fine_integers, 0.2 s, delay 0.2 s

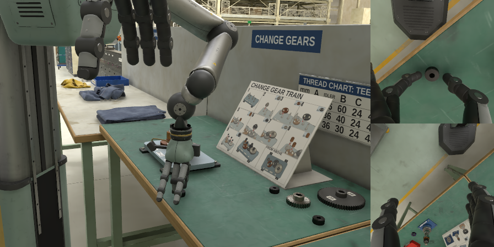R 375 -397 422, 0 0 -100, 0 100 0, 126, tips 0 -75 145, 23 74 147, 0 74 147, -23 74 147. L 283 131 24, 0 0 -100, 3 100 0, 38, tips 0 29 144, 23 -103 129, 0 -27 146, -23 -102 129. Base. Camera 553 -763 450, -27 93 -25, 96 28 2
37539,-39705,42215,9,-31388,-35,12610,0,-7530,14509,2303,7363,14674,0,7363,14674,-2303,7363,14674,28308,13065,2421,404,31381,73,3841,0,2891,14430,2303,-10278,12892,0,-2720,14635,-2303,-10242,12932,0,0,0

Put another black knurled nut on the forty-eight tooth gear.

37521,-39735,42211,8,-31385,-41,12610,0,-7528,14510,2303,7360,14675,0,7360,14675,-2303,7360,14675,28239,13004,1657,403,31365,48,837,0,1549,14187,2303,-9978,13142,0,-761,14132,-2303,-10038,13086,-9,-2,-1
